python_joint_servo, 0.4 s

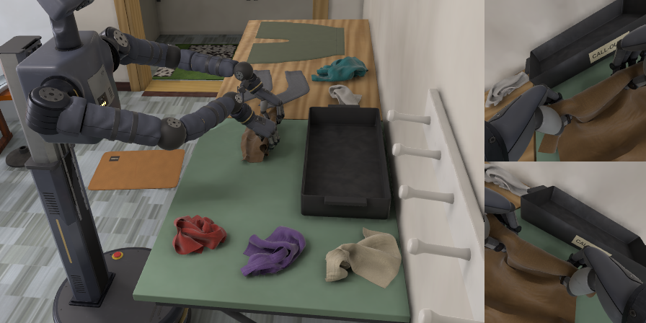R joints 65 -16 -86 52 30 -63 83, 590 221 46, 1 21 -98, 100 0 1, 0, tips 17 47 120, 20 64 125, 4 57 123, -12 55 120, -28 59 109. L joints 33 58 -40 88 61 -48 23, 591 364 44, 1 -21 -98, -100 0 -1, 0, tips 18 -44 121, 21 -59 124, 4 -58 124, -13 -60 121, -28 -64 109. Torso joints 703. Base. Camera 801 -1345 1019, -16 82 -55, 99 15 -6
right.servo_j([1.141, -0.281, -1.499, 0.906, 0.524, -1.096, 1.446])
right.gripper.move(0.000)
right.move_thumb(0.017, 0.047, 0.120)
right.move_index(0.020, 0.064, 0.125)
right.move_middle(0.004, 0.057, 0.123)
right.move_ring(-0.012, 0.055, 0.120)
right.move_little(-0.028, 0.059, 0.109)
left.servo_j([0.583, 1.011, -0.698, 1.538, 1.066, -0.844, 0.407])
left.gripper.move(0.000)
left.move_thumb(0.018, -0.044, 0.121)
left.move_index(0.021, -0.059, 0.124)
left.move_middle(0.004, -0.058, 0.124)
left.move_ring(-0.013, -0.060, 0.121)
left.move_little(-0.028, -0.064, 0.109)
torso.move(0.703)
base.move(0.000, 0.000, 0.000)

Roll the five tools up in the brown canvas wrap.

right.servo_j([1.172, -0.259, -1.471, 0.959, 0.539, -1.132, 1.427])
right.move_thumb(0.020, 0.071, 0.106)
right.move_index(0.020, 0.041, 0.117)
right.move_middle(0.004, 0.051, 0.121)
right.move_ring(-0.012, 0.053, 0.120)
left.servo_j([0.615, 1.028, -0.683, 1.571, 1.071, -0.896, 0.433])
left.move_thumb(0.020, -0.072, 0.105)
left.move_index(0.020, -0.041, 0.117)
left.move_middle(0.005, -0.050, 0.120)
left.move_ring(-0.012, -0.058, 0.120)
left.move_little(-0.027, -0.061, 0.109)
